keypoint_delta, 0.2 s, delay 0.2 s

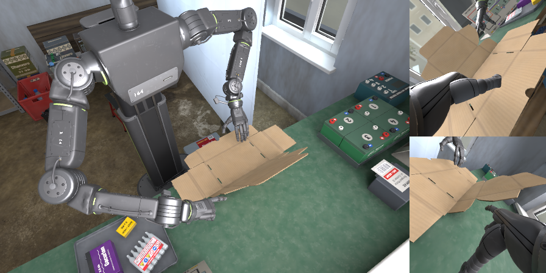R -55 787 332, 5 100 2, 90 -6 43, 81, tips 14 -24 97, 23 120 81, 5 34 54, -8 32 49, -18 32 46. L 82 809 713, 3 99 -15, -19 15 97, 34, tips 71 -40 80, 18 -82 106, 4 -91 106, -10 -91 102, -24 -87 86. Base. Camera 1616, -6 75 65, 100 8 0

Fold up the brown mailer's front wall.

R498500499504501501496501497t500498499i500501500m500500501r500500500l501500500 L501488512498499515497502505t500500500i500499500m500501500r500501500l500498500 B500500500
